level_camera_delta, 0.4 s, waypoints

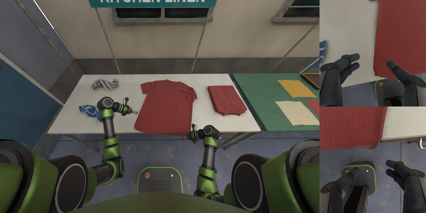R 233 823 269, -1 99 17, 100 0 2, 60, tips 0 -39 146, 12 38 147, -12 38 146. L -221 699 436, 10 91 41, 97 0 -24, 60, tips 0 40 145, 12 -38 146, -12 -38 147. Base. Head 0 55. Camera 1632, 0 82 57, 100 0 0

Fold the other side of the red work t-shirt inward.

R580379557529522496501t500500500i500500500m500500500 L500500500t500500500i500500500m500500500 B500500500 E500499
